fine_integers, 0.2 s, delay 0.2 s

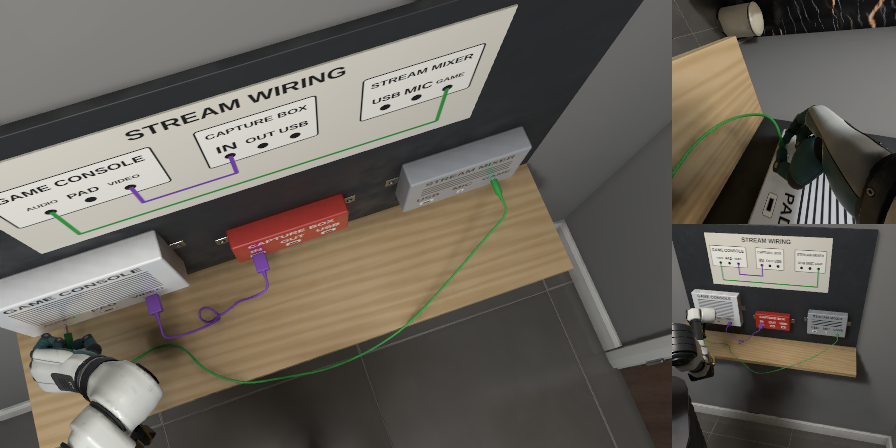R 674 -245 968, 64 -35 -68, 48 87 0, 2, tips 19 34 106, 19 56 108, 7 46 63, -10 43 55, -22 42 50. Base. Camera 272 -418 2037, 19 -22 -96, -76 -65 0
67385,-24461,96782,5847,22610,-2527,185,1883,3406,10647,1851,5626,10801,657,4556,6257,-987,4298,5533,-2203,4210,5028,0,0,0

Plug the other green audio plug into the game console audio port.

67985,-24861,96776,5954,22607,-2561,0,1956,4370,10111,2082,4728,10219,658,4556,6269,-1000,4294,5515,-2163,4207,5085,-6,9,3
